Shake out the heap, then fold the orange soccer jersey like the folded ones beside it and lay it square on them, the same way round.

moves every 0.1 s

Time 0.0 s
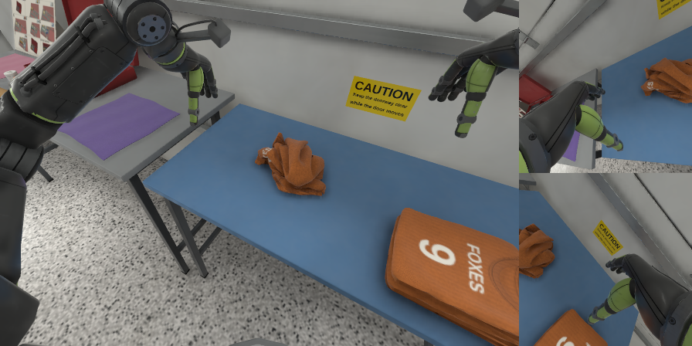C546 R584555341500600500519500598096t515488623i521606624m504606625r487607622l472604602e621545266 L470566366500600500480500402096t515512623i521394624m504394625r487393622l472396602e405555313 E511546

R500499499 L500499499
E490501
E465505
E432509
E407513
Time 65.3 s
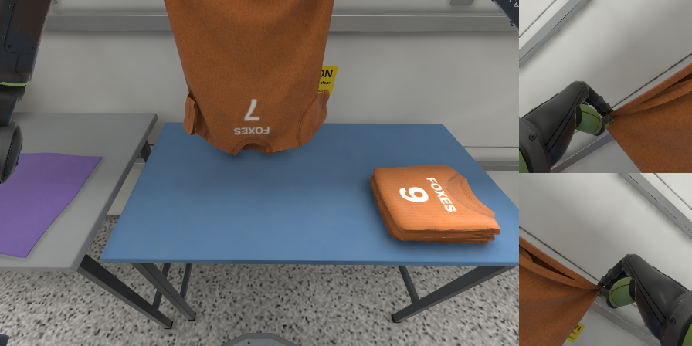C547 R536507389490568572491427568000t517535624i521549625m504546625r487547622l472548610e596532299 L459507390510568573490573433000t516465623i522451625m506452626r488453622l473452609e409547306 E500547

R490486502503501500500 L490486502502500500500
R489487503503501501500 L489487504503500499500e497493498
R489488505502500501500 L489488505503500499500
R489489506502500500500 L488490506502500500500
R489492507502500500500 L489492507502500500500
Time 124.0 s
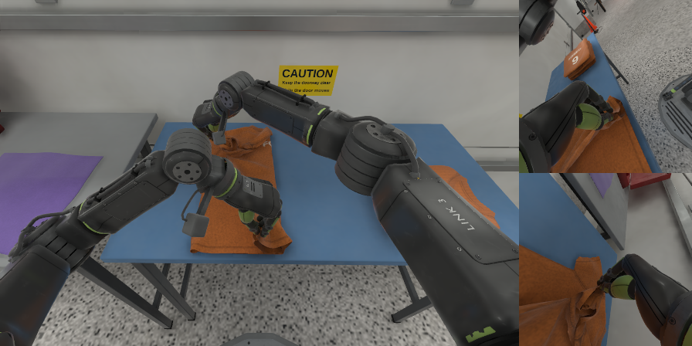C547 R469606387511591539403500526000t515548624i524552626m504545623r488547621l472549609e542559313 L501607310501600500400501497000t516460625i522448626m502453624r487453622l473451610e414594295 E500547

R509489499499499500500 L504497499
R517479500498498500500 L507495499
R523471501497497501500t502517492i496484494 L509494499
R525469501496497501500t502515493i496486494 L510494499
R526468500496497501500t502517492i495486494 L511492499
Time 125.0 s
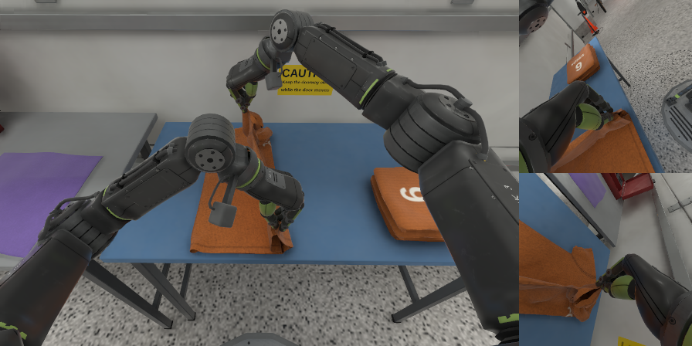C547 R494581388506595529402500519000t514551623i525549625m504547624r488547621l472549609e559549314 L511600310500600500400500497000t516460625i522448626m502453624r487453622l473451610e423591301 E500547

R534486499497500500500t502514493i493489495m500497498 L513494499
R534487499496500500500t503512495i496489495m500497499 L513494500
R533491499496500500500t503512495 L512496499
R531494500497500501500i497488495 L511497499
R528499499 L512500499
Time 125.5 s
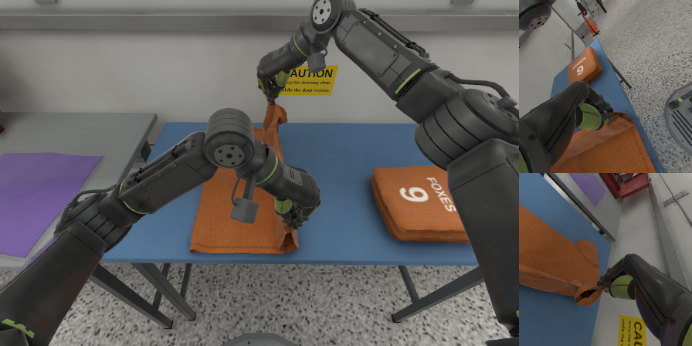C547 R512577388505597524402500518000t513552622i523550626m503548624r488547621l472549609e569547313 L517599310500600500400500497000t516460625i522448626m502453624r487453622l473451610e429590304 E500547

R526502498498501500500 L512502499
R524507498498502500500 L513505499
R523511498498503500500 L513507499
R523514498498503500500 L513509499
R522515498498504500500e516508495 L513511499
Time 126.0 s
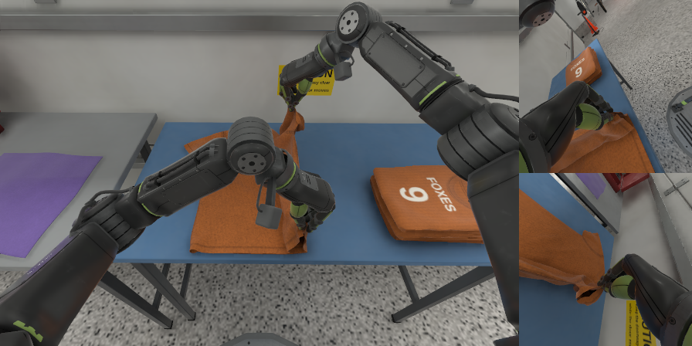C547 R525583387505598520403501523000t513552622i523550626m503548624r488547621l472549609e578551311 L524603310500600500400500497000t516460625i522448626m502453624r487453622l473451610e435591304 E500547

R520517497499504500500e518507494 L513513499
R519518497499504500500 L513513499
R519520497499504500500 L513514498
R518519497499504500500 L512512499
R516517497499505500500 L511512499
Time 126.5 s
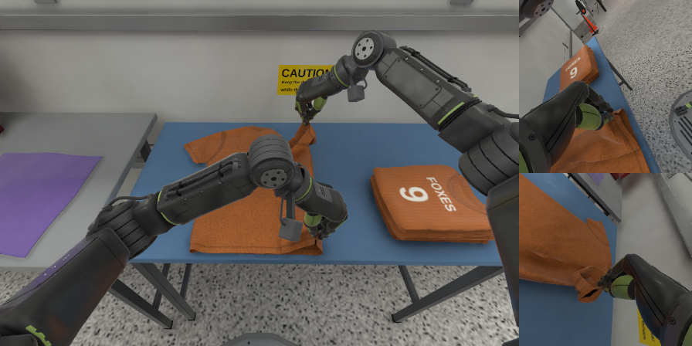C547 R535593386506598518405501530000t513552622i523550626m503548624r488547621l472549609e587556307 L532610310500600500400500497000t516460625i522448626m502453624r487453622l473451610e439594303 E500547

R514516497499504500500 L510511499
R514514497499503501500 L509510499
R512511498499503501500 L507509499
R507506498 L504504499
L501500499
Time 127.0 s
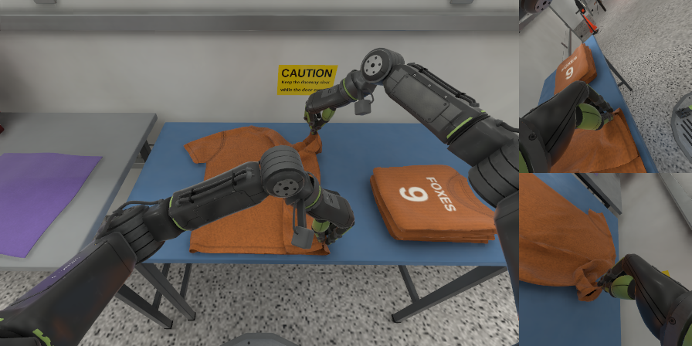C547 R541600385506599516406500535000t513552622i523550626m503548624r488547621l472549609e592560304 L536615310500600500400500497000t516460625i522448626m502453624r487453622l473451610e443596302 E500547

hold
hold
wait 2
R498498500
L498499500
hold
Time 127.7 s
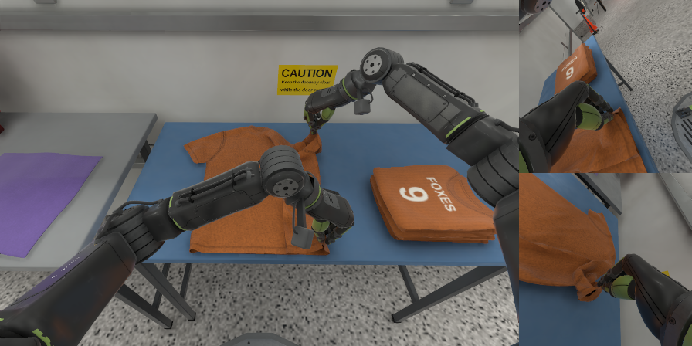C547 R541599385506599516406500535000t513552622i523550626m503548624r488547621l472549609e591560304 L536615310500600500400500497000t516460625i522448626m502453624r487453622l473451610e443596302 E500547

hold
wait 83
R505500500500501500500 L502500499
R512502502500502500500 L504502499
R517503504500503500500 L506505498500501501500
R519504504499504500500 L507506498
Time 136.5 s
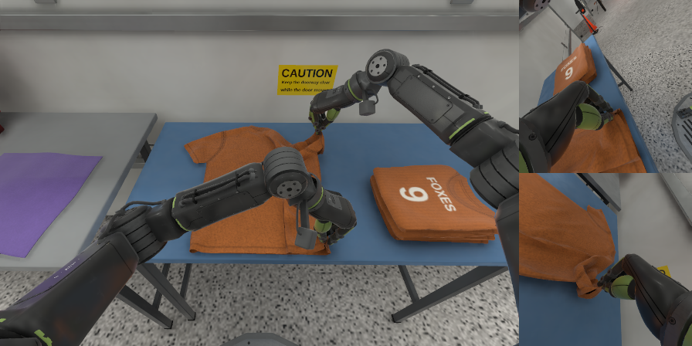C547 R546600386507599516407500537000t513552622i523550626m503548624r488547621l472549609e593561304 L537616310500600500400500497000t516460625i522448626m502453624r487453622l473451610e444596302 E500547

R520504504499504500500 L508506499
R520504505499504500500 L508506499
R519504505499504501500 L507506499
R517505503500504501500 L507505499
R513505502500504500500 L507505499
